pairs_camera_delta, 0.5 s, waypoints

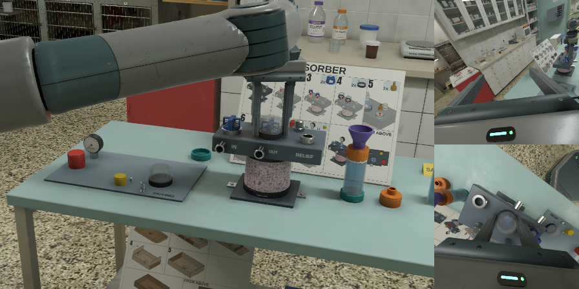R 121 -34 1193, -3 93 37, -99 2 -14, 56. L -521 -379 1264, 80 1 60, 52 48 -70, 128. Base. Camera 575, 3 -93 -37

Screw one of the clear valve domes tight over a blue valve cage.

R: position x=-2 y=-1 z=+2 rotation rx=+0.0 ry=-1.4 rz=-0.5 grip=+12 | L: position x=+0 y=+0 z=+1 | base forward=+0 left=+0 turn_left=+0.0
